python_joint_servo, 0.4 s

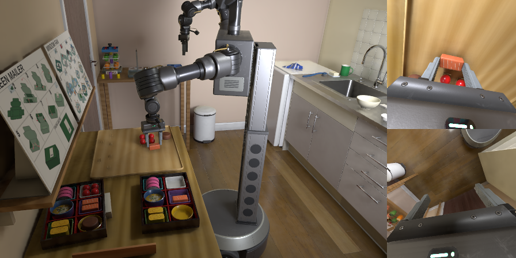R joints -9 127 12 123 -69 30 135, 364 -483 348, 0 0 -100, 0 100 0, 110. L joints 85 42 -114 118 -67 -16 101, 414 283 37, 0 0 -100, 88 47 0, 55. Torso joints 820. Base. Camera 79 1567 753, 9 -90 -43, -99 -11 2
right.servo_j([-0.151, 2.212, 0.202, 2.139, -1.205, 0.529, 2.355])
right.gripper.move(0.110)
left.servo_j([1.486, 0.730, -1.996, 2.055, -1.169, -0.275, 1.770])
left.gripper.move(0.055)
torso.move(0.820)
base.move(0.000, 0.000, 0.000)

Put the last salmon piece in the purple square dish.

right.servo_j([-0.146, 2.213, 0.202, 2.143, -1.206, 0.531, 2.359])
left.servo_j([1.589, 0.822, -1.977, 2.176, -1.239, -0.209, 1.804])
left.gripper.move(0.054)
